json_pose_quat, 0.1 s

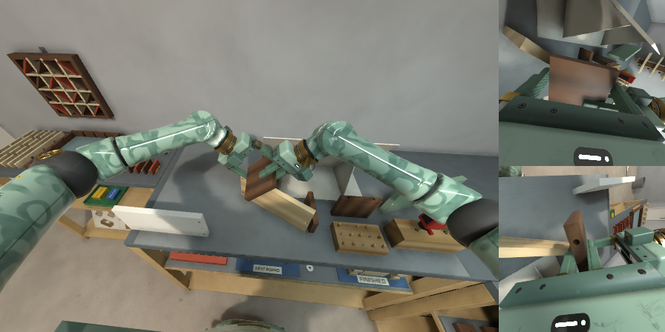R 483 -15 222, 0 70 -72, -1 72 70, 18. L 527 9 212, 2 -71 -70, 0 -70 72, 110. Base. Head 5 46. Camera 131 6 624, 70 6 -72, 8 -100 0
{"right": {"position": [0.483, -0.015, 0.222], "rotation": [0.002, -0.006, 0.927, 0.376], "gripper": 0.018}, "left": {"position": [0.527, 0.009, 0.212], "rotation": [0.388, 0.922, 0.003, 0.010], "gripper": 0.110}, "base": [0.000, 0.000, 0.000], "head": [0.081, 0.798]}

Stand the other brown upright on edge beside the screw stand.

{"right": {"rotation": [0.002, -0.005, 0.927, 0.375], "gripper": 0.000}, "left": {"position": [0.527, 0.019, 0.222]}, "base": [0.000, 0.000, 0.001]}
